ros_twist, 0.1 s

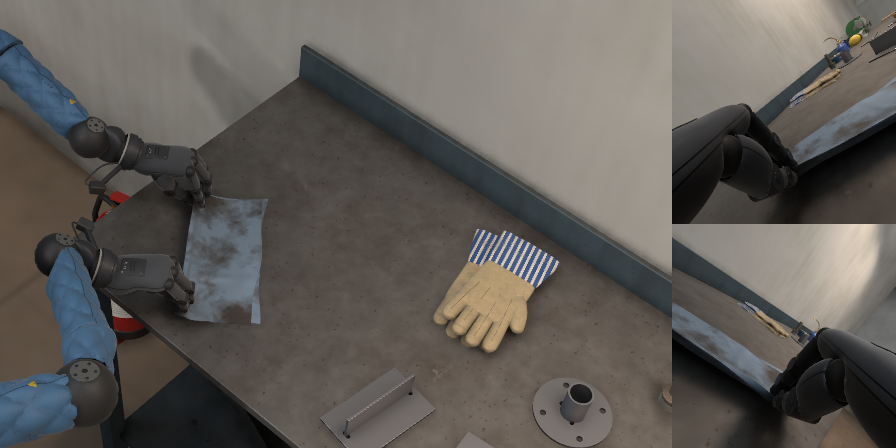R 501 155 913, 51 0 -86, 86 -12 51, 0, tips 14 39 123, 24 48 124, 6 52 125, -13 48 121. L 529 366 915, 50 -10 -86, -86 6 -50, 0, tips 16 -38 124, 24 -50 125, 6 -50 124, -13 -48 121. Camera 545 -973 2427, 11 64 -76, 99 -8 8

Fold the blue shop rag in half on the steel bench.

right_twist: {linear: {x: -0.005, y: 0.009, z: 0.000}, angular: {x: 0.00, y: 0.00, z: 0.00}}
right_gripper: {position: 0.000}
right_thumb: {thumb_x: 0.000, thumb_y: 0.000, thumb_z: 0.000}
right_index: {index_x: 0.000, index_y: 0.000, index_z: 0.000}
right_middle: {middle_x: 0.000, middle_y: 0.000, middle_z: 0.000}
right_ring: {ring_x: 0.000, ring_y: 0.000, ring_z: 0.000}
left_twist: {linear: {x: 0.000, y: 0.000, z: 0.000}, angular: {x: 0.00, y: 0.00, z: 0.00}}
left_gripper: {position: 0.000}
left_thumb: {thumb_x: 0.000, thumb_y: 0.000, thumb_z: 0.000}
left_index: {index_x: 0.000, index_y: 0.000, index_z: 0.000}
left_middle: {middle_x: 0.000, middle_y: 0.000, middle_z: 0.000}
left_ring: {ring_x: 0.000, ring_y: 0.000, ring_z: 0.000}
